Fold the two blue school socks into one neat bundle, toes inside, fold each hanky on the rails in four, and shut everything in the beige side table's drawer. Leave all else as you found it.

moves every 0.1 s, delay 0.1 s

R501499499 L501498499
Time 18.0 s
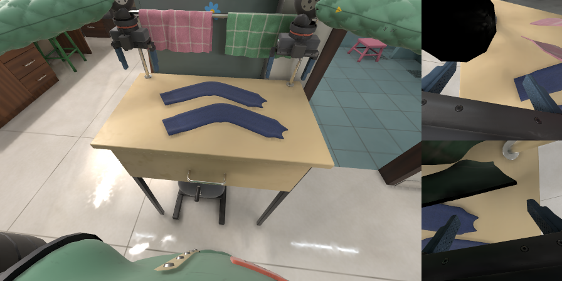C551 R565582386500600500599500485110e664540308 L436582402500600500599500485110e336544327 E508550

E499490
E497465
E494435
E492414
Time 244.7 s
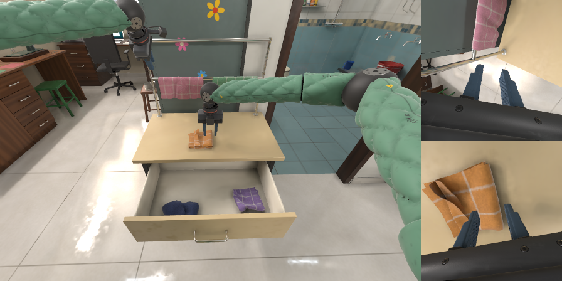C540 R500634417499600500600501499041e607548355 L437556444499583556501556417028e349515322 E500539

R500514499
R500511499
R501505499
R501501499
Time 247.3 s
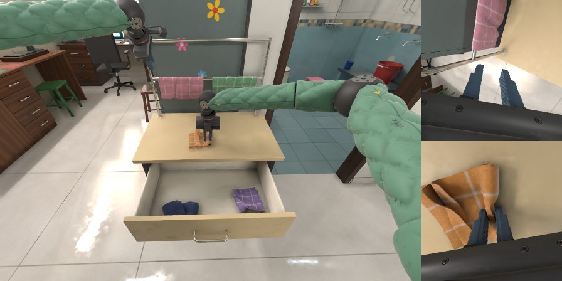C540 R497640418499600500600501499010e604552356 L437556445499583556501556417028e349515323 E500539

R498501499500500500496
R498501499
hold
R498502498
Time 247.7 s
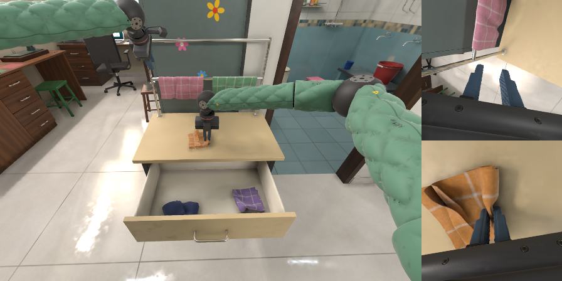C540 R496640418499600500600501499008e603552356 L437556445499583556501556417028e349515323 E500539

R499501498
hold
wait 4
R499498498
R498494498
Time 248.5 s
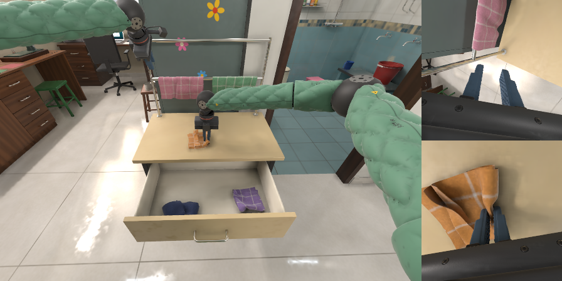C540 R496640418499600500600501499008e603552357 L437556445499583556501556417028e349515323 E500539

R496487499
R496481499
R497476498500501499500
R499475498500502499500
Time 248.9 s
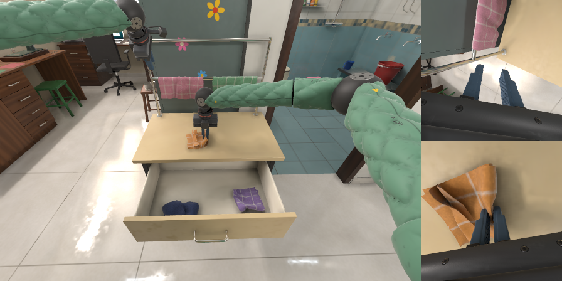C540 R494635417499600500600501499008e602549356 L437556444499583556501556417028e349515322 E500539

R500473497500504500500
R501472496500507500500
R501472495500508500500
R501475494499509500500
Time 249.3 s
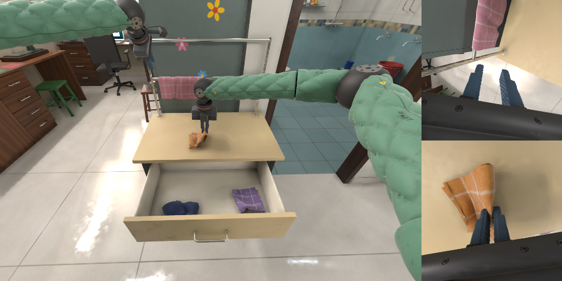C540 R494624417500600500600500492008e603543356 L437556444499583556501556417028e349515322 E500539

R502479493499510500500e497490500
R502481492500512500500e498492500
R503483490500514500500e501495499
R504485489500516500500e501496499
